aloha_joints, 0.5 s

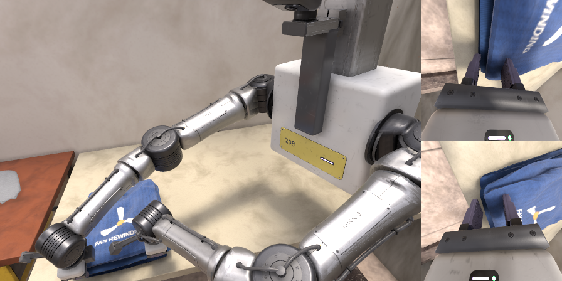R joints 80 6 -106 29 79 -86 -136, 699 -217 64, -5 -41 -91, -28 -87 41, 42. L joints 69 1 -88 74 80 -64 53, 504 -163 63, -5 -41 -91, -28 -87 41, 42. Torso joints 329. Base. Camera 624 385 688, -45 -75 -49, -84 54 -6
[1.204, 0.015, -1.528, 1.285, 1.395, -1.117, 0.927, 0.45, 1.391, 0.097, -1.846, 0.504, 1.373, -1.505, -2.372, 0.44, 0.329, 0.000, 0.000, 0.000]

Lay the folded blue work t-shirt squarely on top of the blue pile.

[1.230, 0.033, -1.524, 1.320, 1.396, -1.150, 0.949, 0.45, 1.413, 0.116, -1.824, 0.554, 1.382, -1.513, -2.354, 0.44, 0.329, 0.000, 0.000, 0.000]
